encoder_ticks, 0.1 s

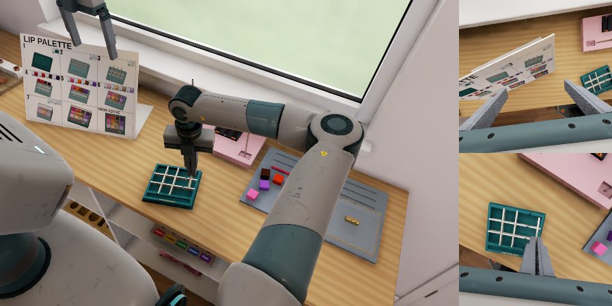R joints 93 8 -98 104 -89 83 74, 503 70 85, 0 -1 -100, 36 -93 1, 3. L joints 116 58 -97 86 -77 105 -151, 604 458 317, 0 0 -100, 0 -100 0, 128. Torso joints 659. Base. Camera 42 -243 813, 60 26 -76, 45 -89 6
3104,2136,935,3227,1034,2987,2895,3,3366,2705,941,3027,1168,3248,332,128,659,0,0,2048

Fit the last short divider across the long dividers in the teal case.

3073,2099,917,3201,1000,2967,2946,0,3366,2705,941,3027,1169,3248,333,128,659,0,0,2048
